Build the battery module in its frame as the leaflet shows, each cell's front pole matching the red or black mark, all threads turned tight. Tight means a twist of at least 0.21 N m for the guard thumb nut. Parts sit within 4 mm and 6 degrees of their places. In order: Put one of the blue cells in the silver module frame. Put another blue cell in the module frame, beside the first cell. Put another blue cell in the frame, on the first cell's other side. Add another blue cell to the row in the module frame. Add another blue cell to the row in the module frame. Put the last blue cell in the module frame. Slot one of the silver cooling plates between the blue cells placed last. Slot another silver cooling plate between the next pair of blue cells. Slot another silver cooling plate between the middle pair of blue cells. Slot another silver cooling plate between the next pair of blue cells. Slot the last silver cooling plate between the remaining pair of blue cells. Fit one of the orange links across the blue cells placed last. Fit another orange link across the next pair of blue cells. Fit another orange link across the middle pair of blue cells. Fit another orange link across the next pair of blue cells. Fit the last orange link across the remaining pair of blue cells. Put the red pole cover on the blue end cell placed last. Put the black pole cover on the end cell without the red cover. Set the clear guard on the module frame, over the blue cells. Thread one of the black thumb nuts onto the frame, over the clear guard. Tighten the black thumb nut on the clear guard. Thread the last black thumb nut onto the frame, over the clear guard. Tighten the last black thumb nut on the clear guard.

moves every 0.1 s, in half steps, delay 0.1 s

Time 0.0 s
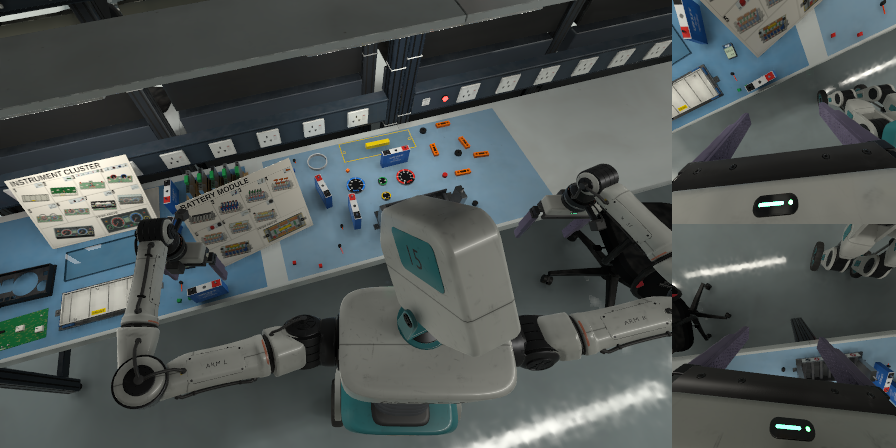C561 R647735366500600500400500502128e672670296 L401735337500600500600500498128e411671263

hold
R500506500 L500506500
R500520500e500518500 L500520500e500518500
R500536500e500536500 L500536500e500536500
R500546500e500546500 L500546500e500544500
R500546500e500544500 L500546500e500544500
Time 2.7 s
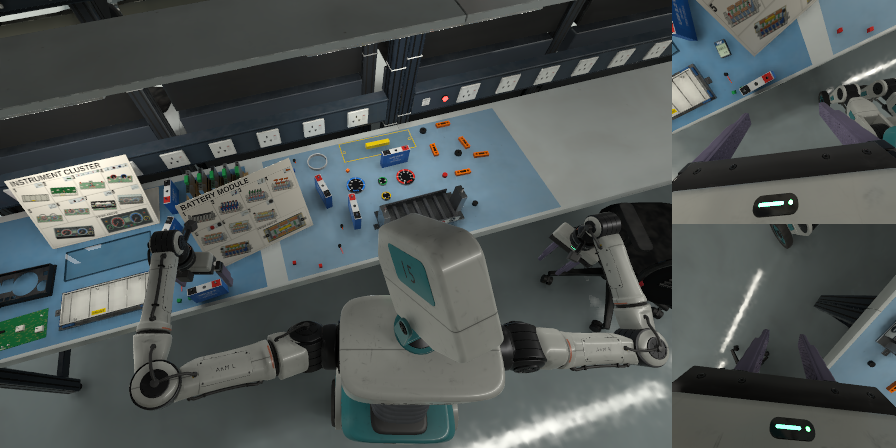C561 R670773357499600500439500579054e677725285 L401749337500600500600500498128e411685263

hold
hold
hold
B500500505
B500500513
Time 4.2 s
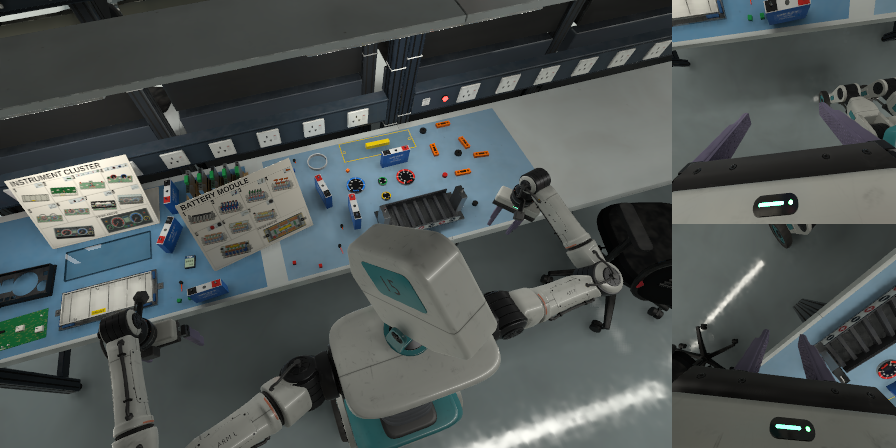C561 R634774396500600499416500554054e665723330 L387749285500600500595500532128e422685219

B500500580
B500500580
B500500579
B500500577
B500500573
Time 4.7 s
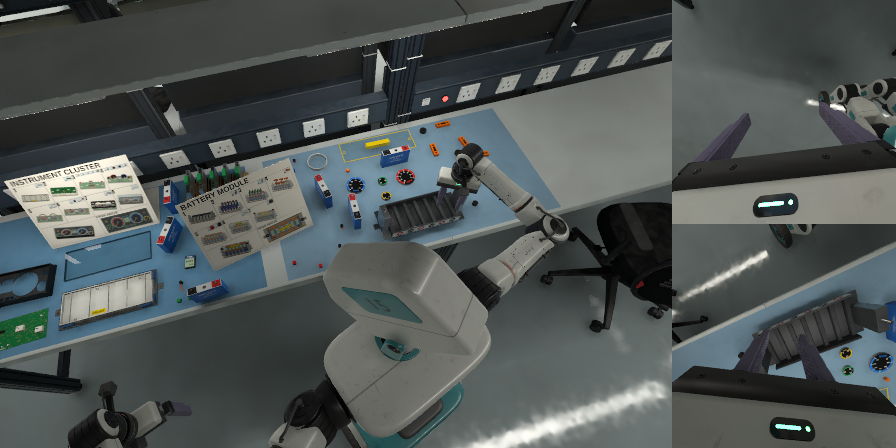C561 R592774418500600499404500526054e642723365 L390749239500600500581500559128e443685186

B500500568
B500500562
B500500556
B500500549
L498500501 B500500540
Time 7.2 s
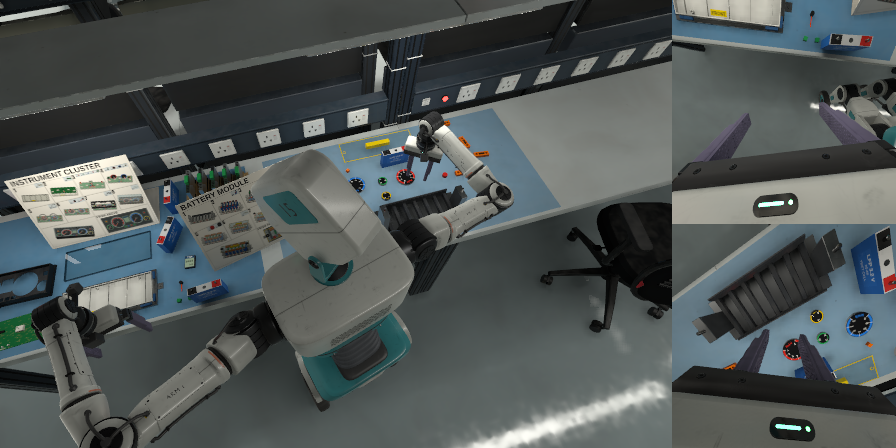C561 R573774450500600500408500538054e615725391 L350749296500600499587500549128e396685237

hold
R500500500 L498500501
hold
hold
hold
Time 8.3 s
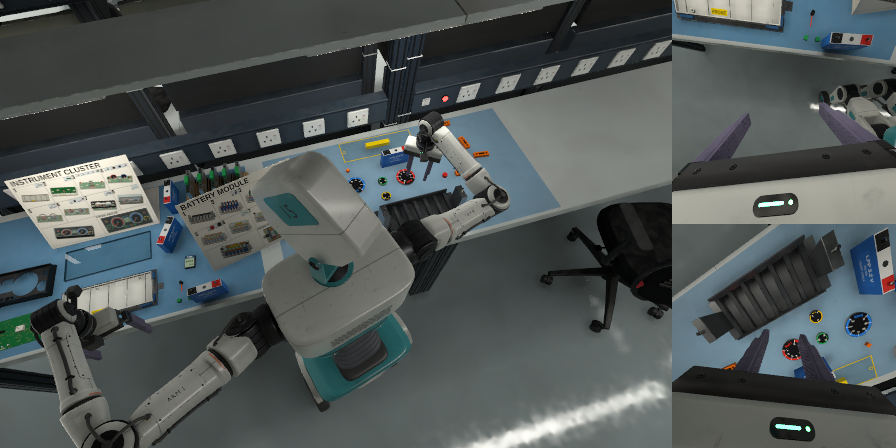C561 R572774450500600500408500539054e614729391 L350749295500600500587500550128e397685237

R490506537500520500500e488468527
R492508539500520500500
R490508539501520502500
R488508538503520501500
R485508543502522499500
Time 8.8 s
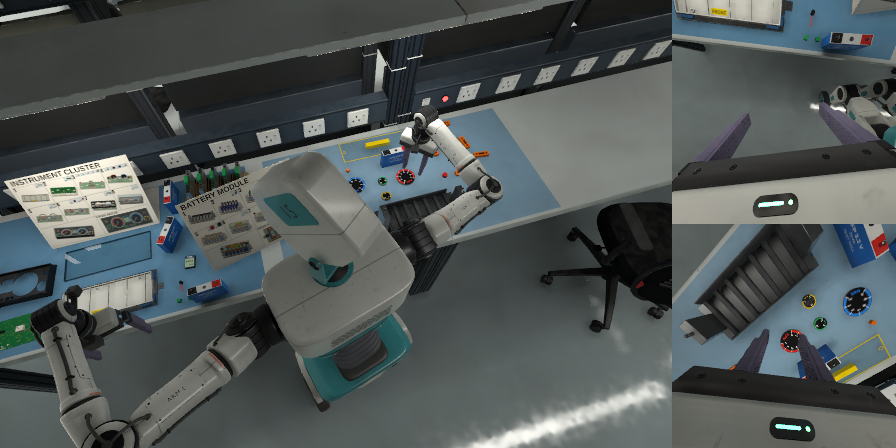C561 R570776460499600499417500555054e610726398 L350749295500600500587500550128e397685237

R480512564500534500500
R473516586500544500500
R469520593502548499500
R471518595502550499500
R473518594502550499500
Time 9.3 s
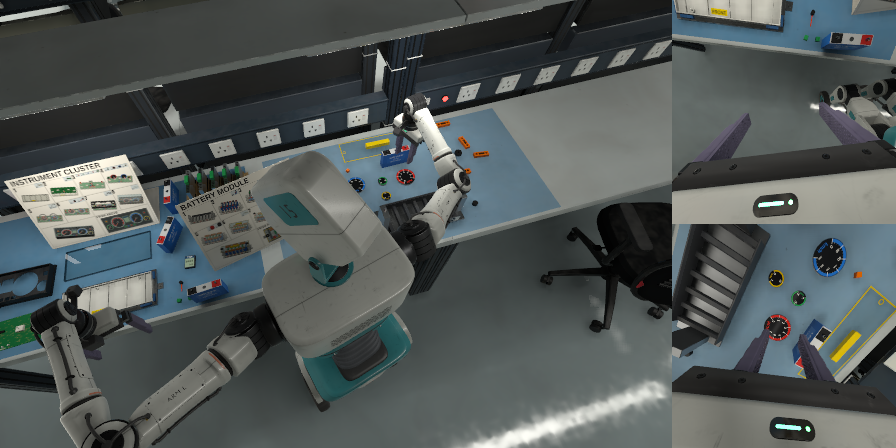C561 R563780480499600498442501581054e592735412 L350749295500600500587500550128e397685237

R473518588504546499500
R479514567504534499500
R488508544504522499500
R496504525504512499500
hold
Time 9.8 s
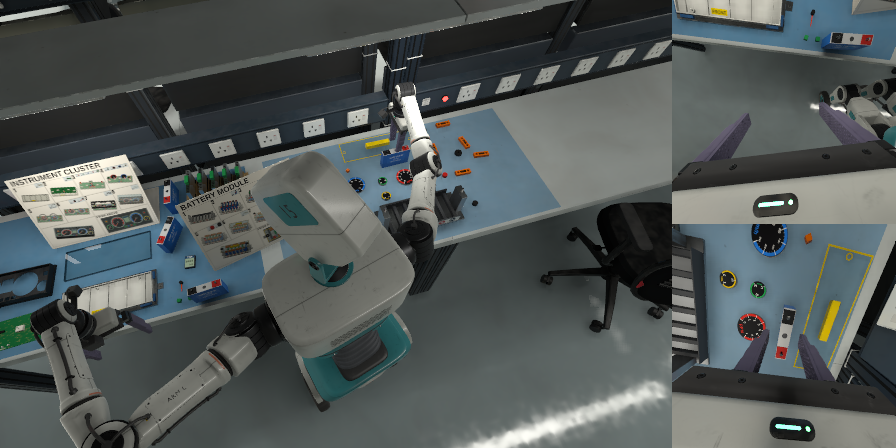C561 R558783497499600499471501596054e569728424 L350749295500600500587500550128e397685237

hold
hold
hold
hold
hold
R506512500500502500500
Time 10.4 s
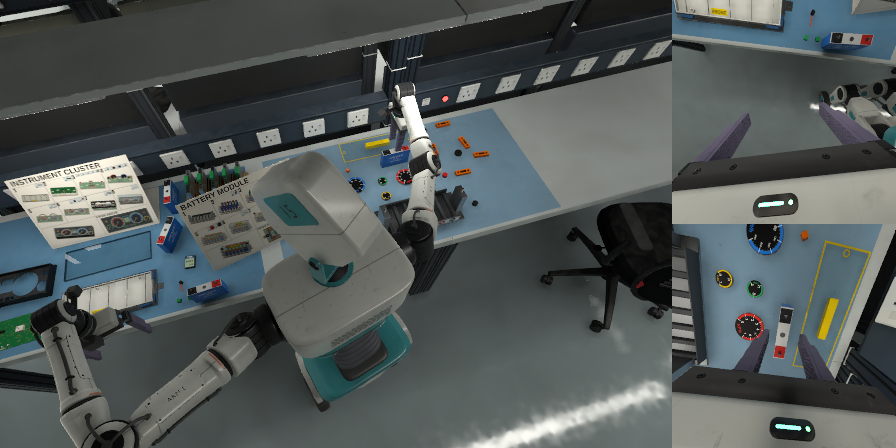C561 R558783498499600500472500596054e569728424 L350749295500600500587500550128e397685237

R513524500
R511536501500502500500
R506540500
R502540499
R501538502
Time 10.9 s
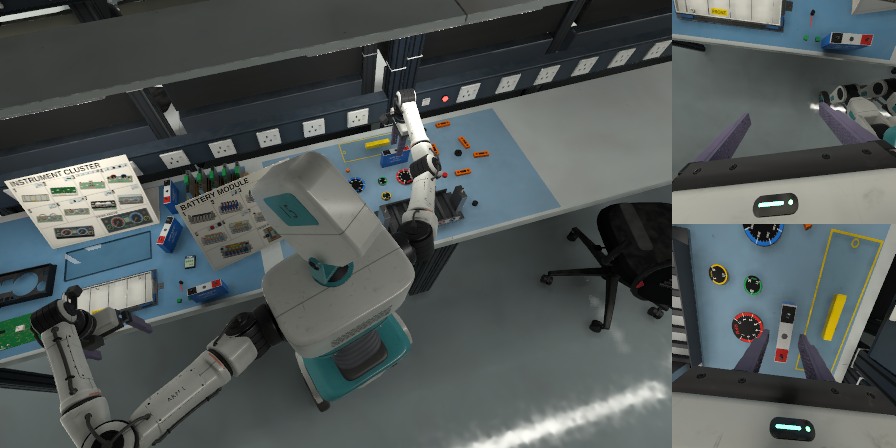C561 R560791498499600500473500596054e570731424 L350749295500600500587500550128e397685237

R500536500
R500530500
hold
R500504500
hold
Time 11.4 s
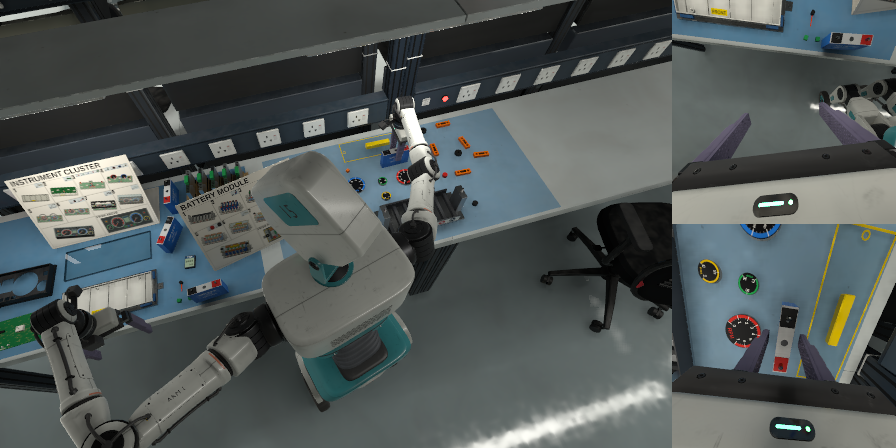C561 R560798498499600500473500596054e569733423 L350749295500600500587500550128e397685237

R500500500500500500460
hold
hold
hold
hold
hold
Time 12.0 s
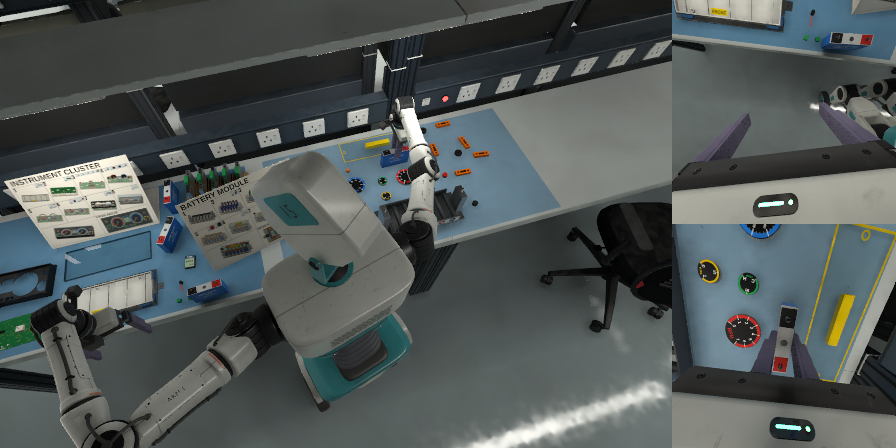C561 R560798498499600500473500596026e569733423 L350749295500600500587500550128e397685237

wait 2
R507488489500508500500
R514476474500518500500
R524454458500530500500
R531434443500540500500e572514464
R537428434501546502500e581502459
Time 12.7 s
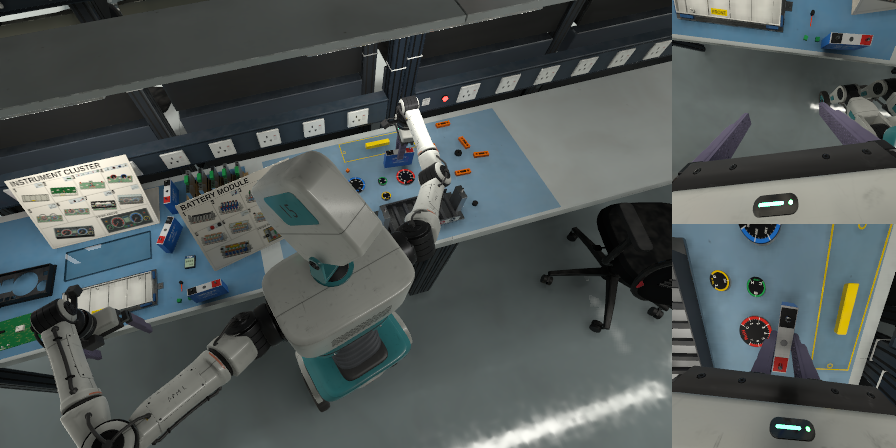C561 R563792491500600500490500599026e577736419 L350748295500600500587500550128e397685237

R540432431499548503500e589478457
R540438427498550501500e594454453
R541444422498554501500e593442445
R544450419498556501500e589434433
R546458418498556501500e585406426
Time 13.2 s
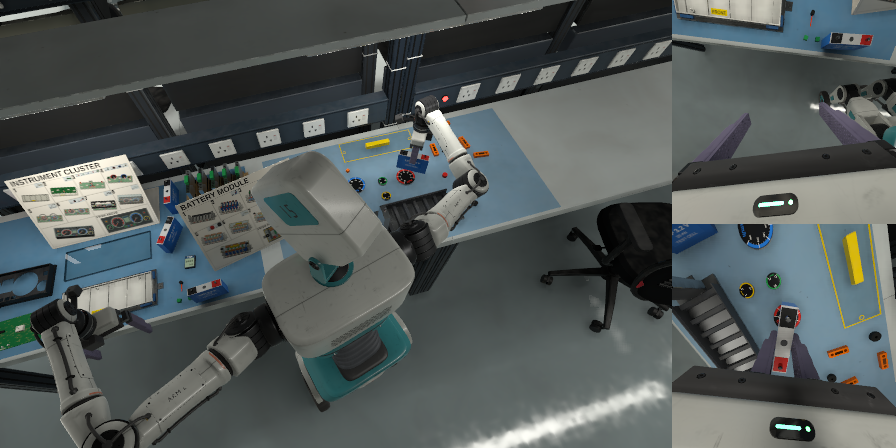C561 R574776472500600501537499593026e602729406 L350749295500600500587500550128e397685237

R540466427500552500500e571366423
R535470431500548500500e545346427
R535474431498550501500e525362426
R543482424499556503500
R546488420501558502500
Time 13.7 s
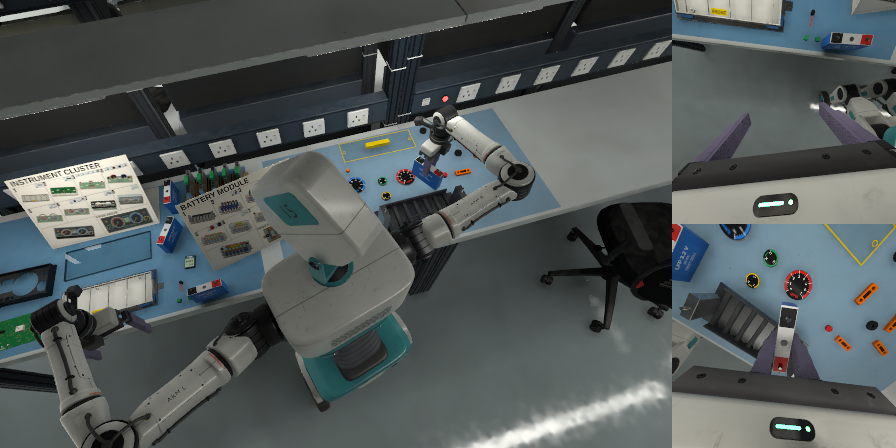C561 R585770452500600501576500565026e617696386 L350749295500600500587500550128e397685237

R545492421500556500500
R537496434497546499500
R528498452497534499500
R516498473500520500500
R506498487500508500500
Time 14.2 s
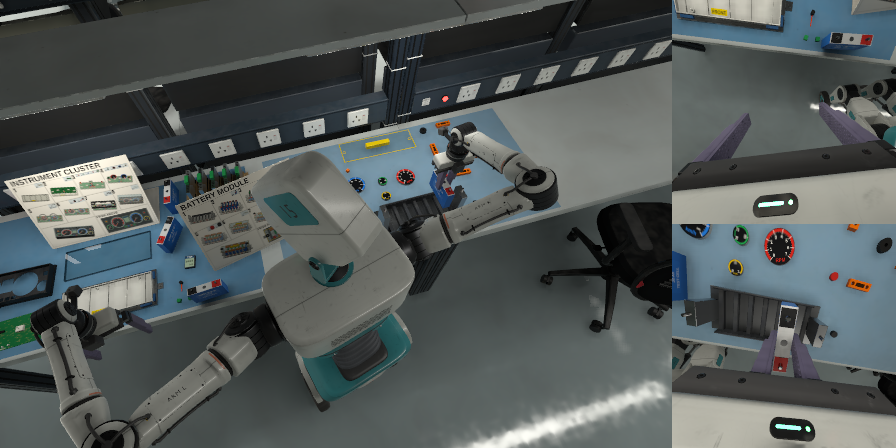C561 R594769434500600501596500528026e618677368 L350749295500600500587500550128e397685237

hold
hold
hold
hold
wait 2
R501510502
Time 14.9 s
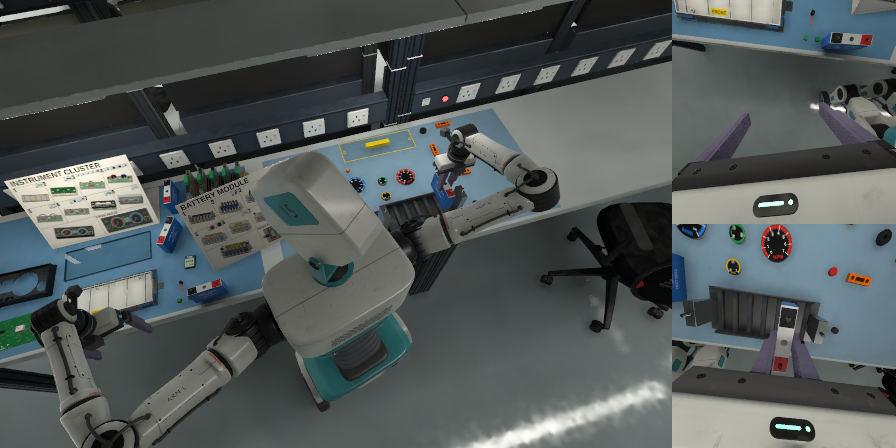C561 R595770433500600501596500526026e618676366 L350749295500600500587500550128e397685237

R501528502
R499546503
R499556503
R500556500
R500552500
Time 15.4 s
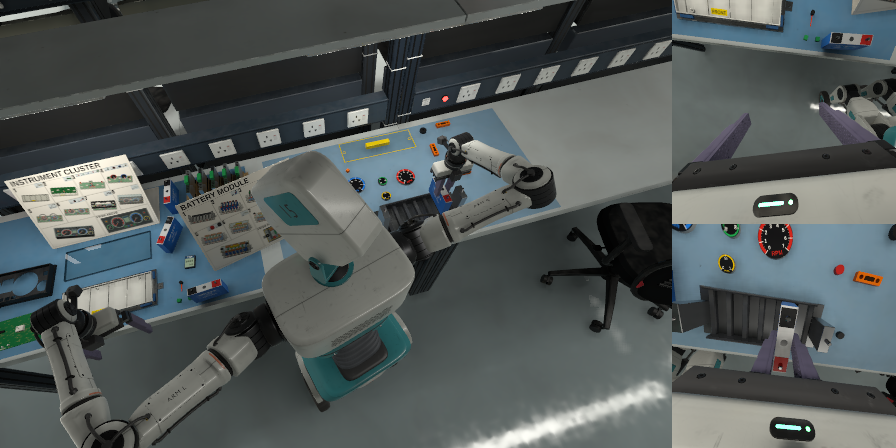C561 R595781434500600500596500527026e618679370 L350749295500600500587500550128e397685237

R500546500
R500540500
R499532503
R499526503
R499520503
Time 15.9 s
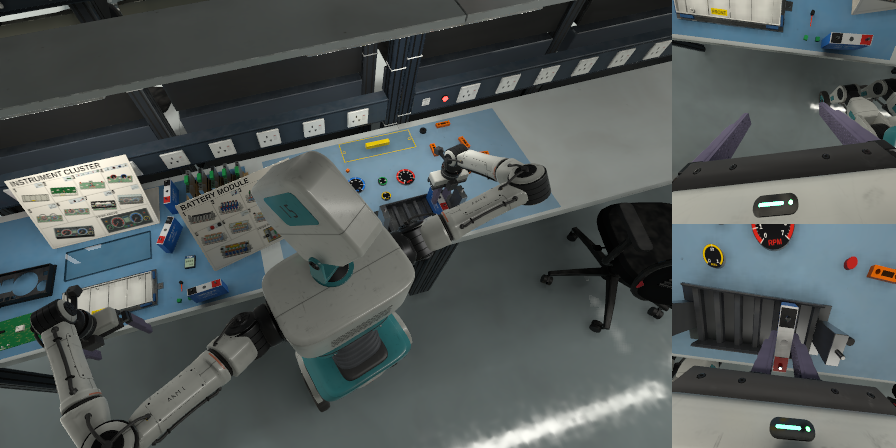C561 R595793434500600500596500526026e619684375 L350749295500600500587500550128e397685237

R499516503
hold
R499500503
hold
hold
R500498500500500500500
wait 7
R500500500500500500510
R500500500500500500507
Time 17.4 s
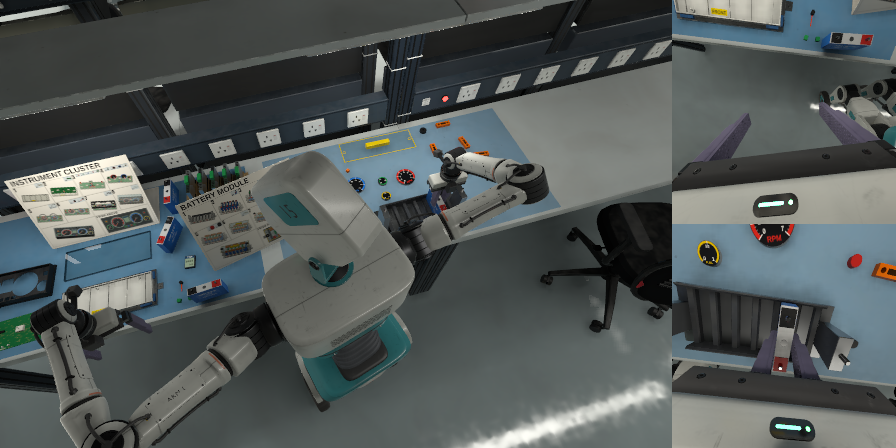C561 R595796434500600500596500526026e619685377 L350749295500600500587500550128e397685237

hold
hold
hold
hold
hold
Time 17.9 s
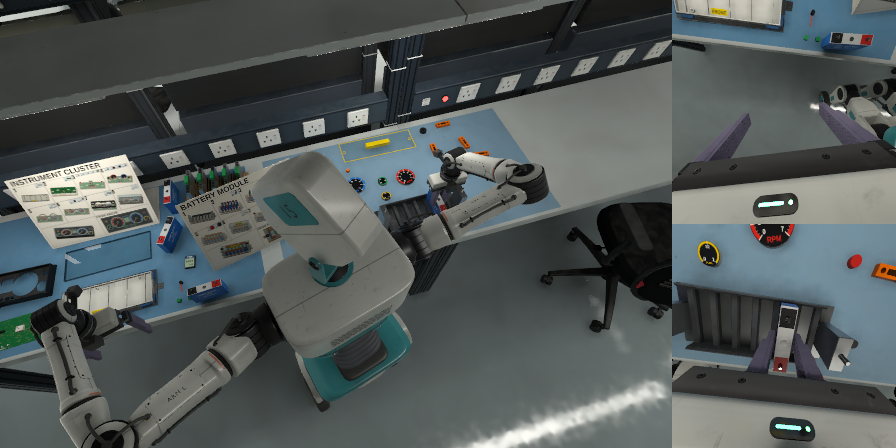C561 R595796434500600500596500526033e619685377 L350749295500600500587500550128e397685237

hold
R500484500
R498464501502500499500
R492438503
R485420501500500500503
R457430498
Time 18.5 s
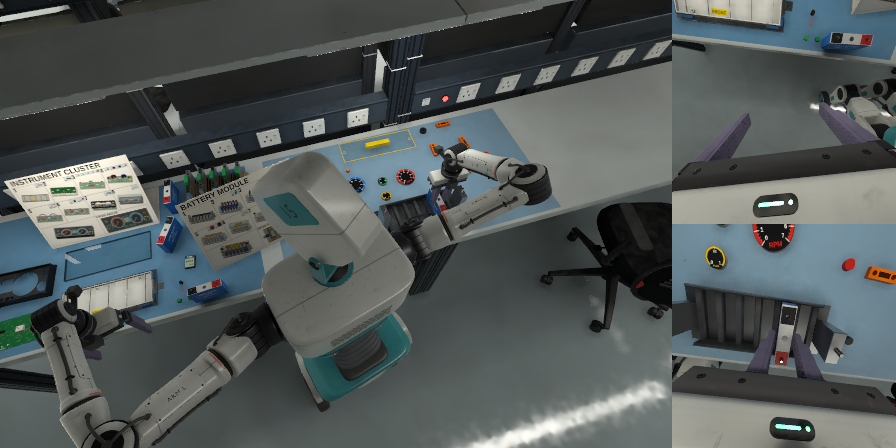C561 R595789434500600501596499526033e618682374 L350749295500600500587500550128e397685237

R427454496498502501505
R408484496498504501500
R401502496500504500503
R399510495
R399510495501502502503
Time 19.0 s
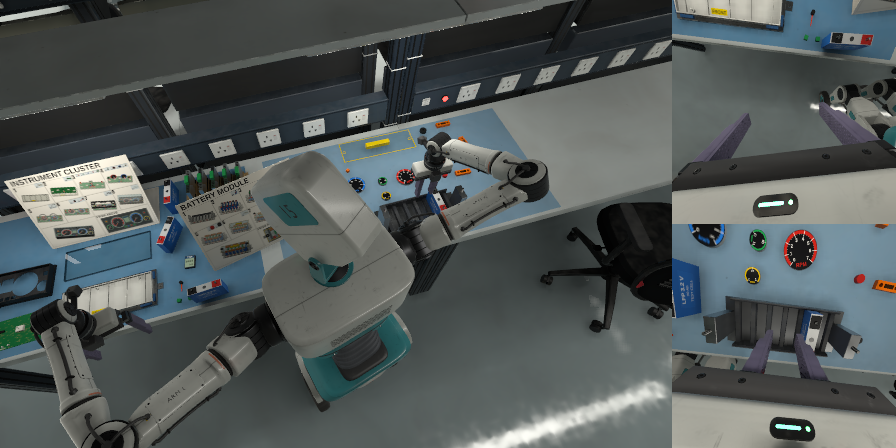C561 R575778433501600501597499524041e617682377 L350749295500600500587500550128e397685237

R401510494e496594563
R405510495498502501503
R412510497500504500500
R419510498501504502500e456660556
R416508497501502502503e434630555
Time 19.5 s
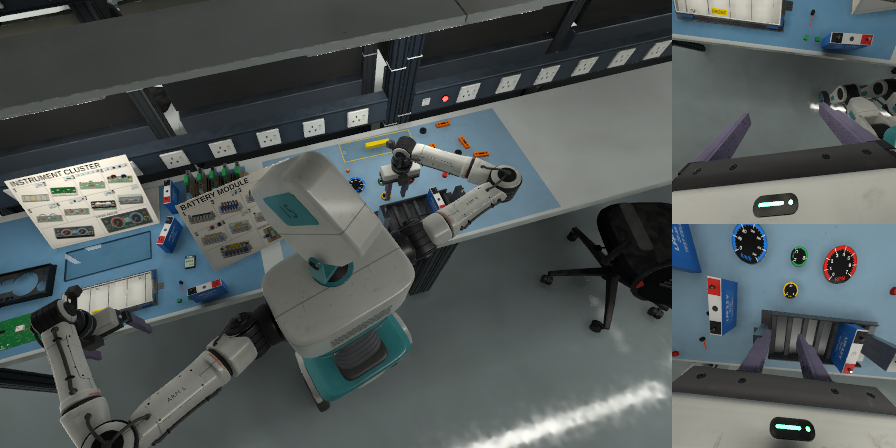C561 R549781432501600500598499522047e614713395 L350749295500600500587500550128e397685237

R405508495500502500500e418596562
R401508494e414556564
R401508496500502500500e418526558
R414508496500502500504e430508548
R435506495e449496535
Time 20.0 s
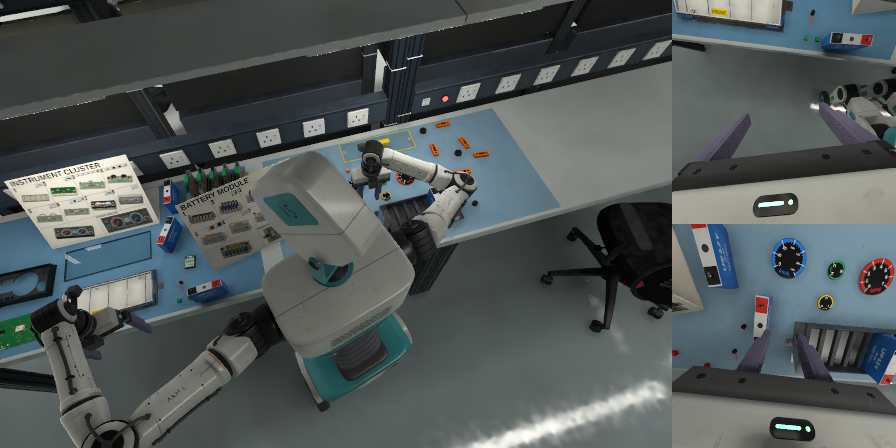C561 R524783431500600501598500520050e593736411 L350749295500600500587500550128e397685237

R459504497e471494521
R480502498e488496508
hold
hold
hold
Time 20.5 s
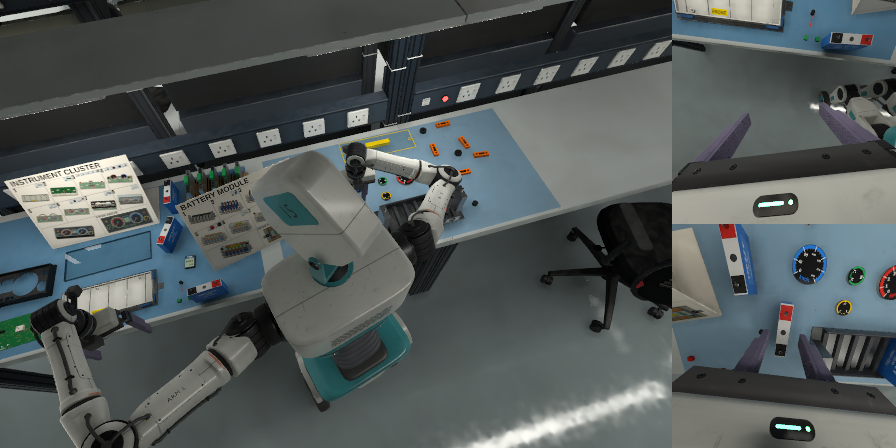C561 R514784430500600500598500519054e585735416 L350749295500600500587500550128e397685237

hold
hold
hold
R497518499500498500500
R497536497
R497544499500498500500
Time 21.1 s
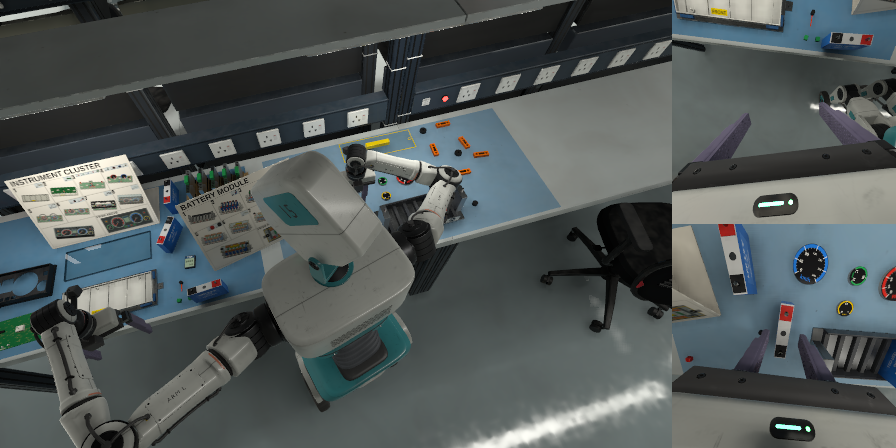C561 R514787430500600500598500520054e585736416 L350749295500600500587500550128e397685237

R500546500
R500544500
R500538500
R500522500
hold
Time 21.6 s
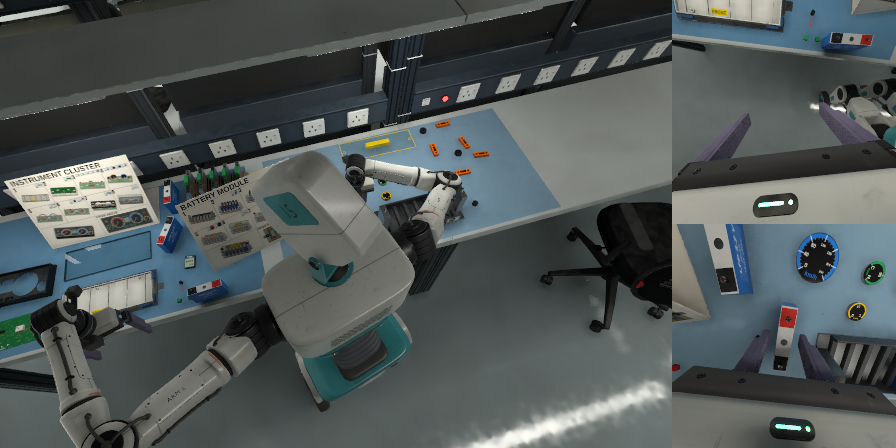C561 R514798430500600500598500521054e586739414 L350749295500600500587500550128e397685237

hold
R500500500500500500460
hold
hold
hold
hold
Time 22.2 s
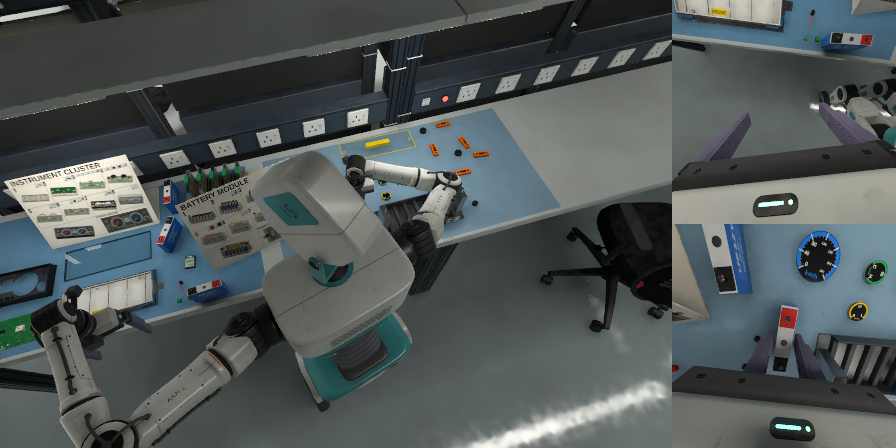C561 R514798430500600500598500521027e586740413 L350749295500600500587500550128e397685237

hold
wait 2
R500480500
R500456500
R498424501
R498400501e497450522
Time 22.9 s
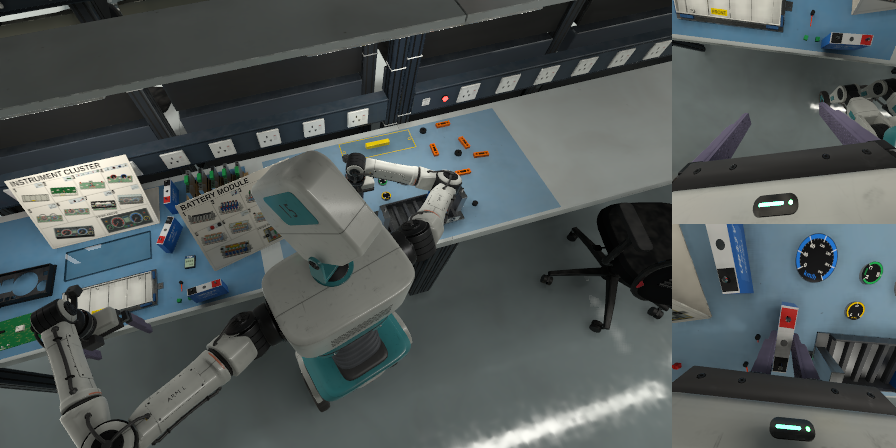C561 R514794430500600500598500521026e586738414 L350749295500600500587500550128e397685237

R501390502e500426525
R510390503e510420518
R532402502e532424500
R561418504500498500500e552442480
R583440507e570462459
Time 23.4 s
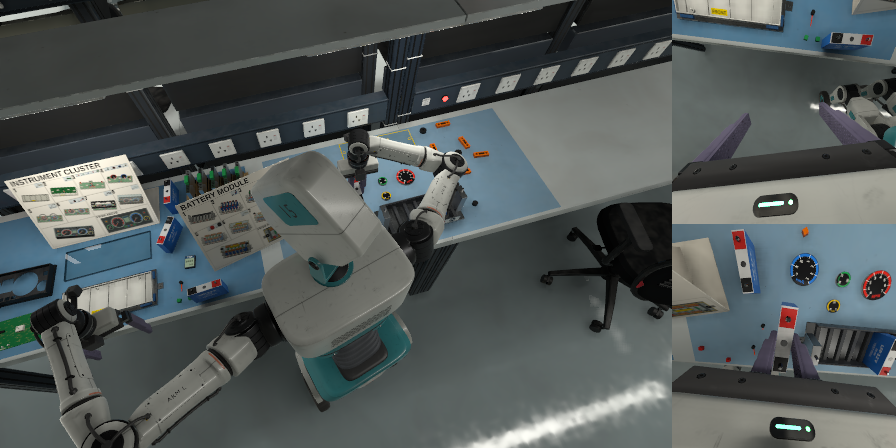C561 R517767430500600500598500521026e588721418 L350749295500600500587500550128e397685237

R597460506e578472443 Le500494500
R604474506500498500500
R604480508
R605484510
R606492508501498497500
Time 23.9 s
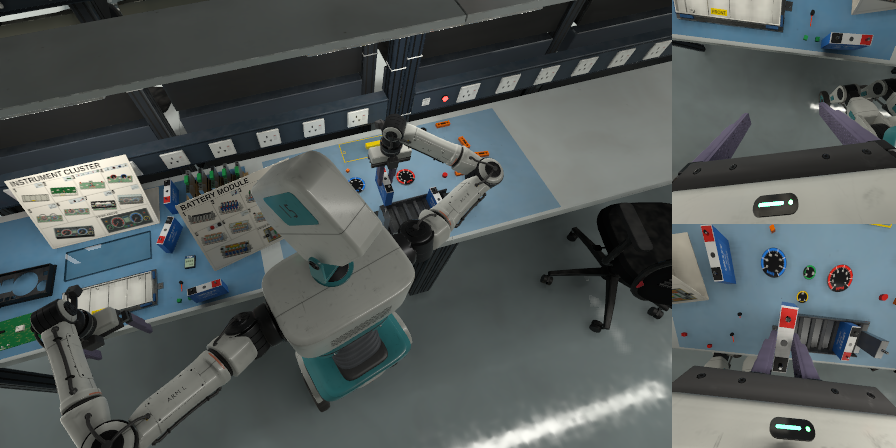C561 R542757432499600500597501523026e608712402 L350749295500600500587500550128e397685237

R608498507
R606504508
R606510508500498500500
R604516508
R604522508
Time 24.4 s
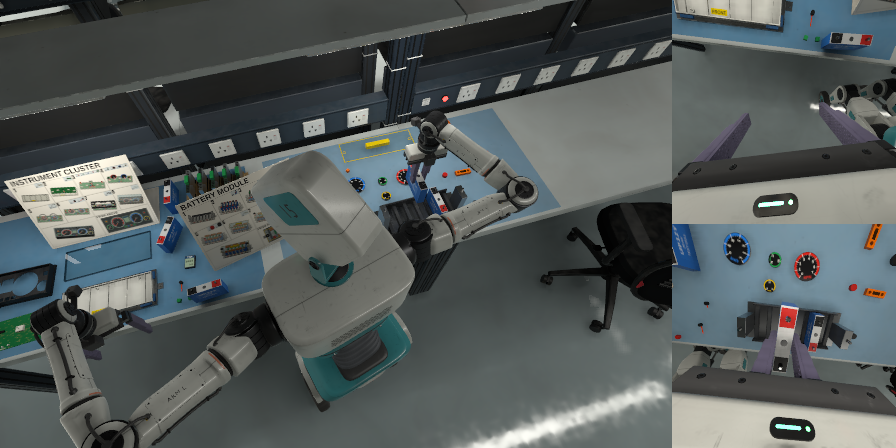C561 R572758434499600501597501524026e622704379 L350749295500600500587500550128e397685237

R602526507499498498500
R599530506e509492459
R591532507501498497500
R572526505
R549516502
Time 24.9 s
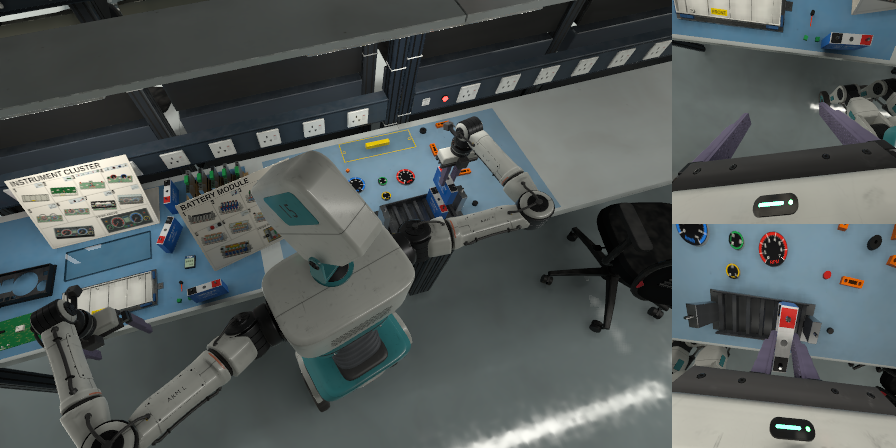C561 R599766436499600501597501526026e626700366 L350749295500600500587500550128e397685237

R524506502
hold
hold
hold
hold
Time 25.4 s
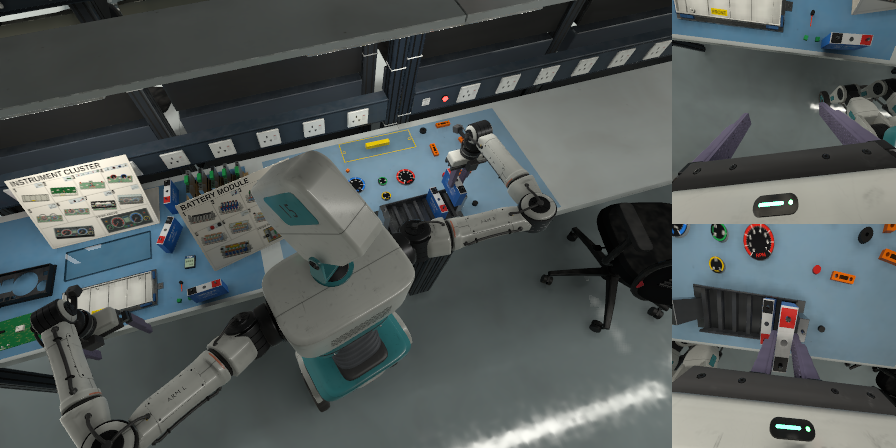C561 R606769437500600501597500526026e626700364 L350749295500600500587500550128e397685237

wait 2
R500512500
R500528500
R500546500
R498556501
R497558499
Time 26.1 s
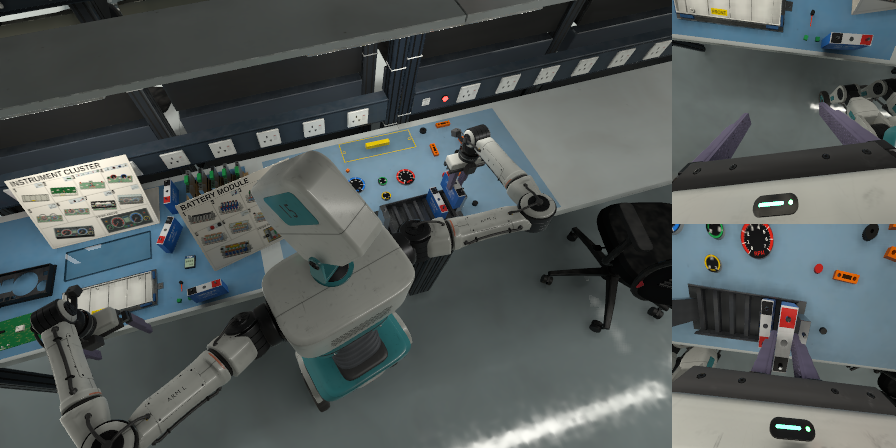C561 R606776437500600501597500526026e626700364 L350749295500600500587500550128e397685237

R499552498e500510506
R500544500
R500538500
R500534500
R499528503
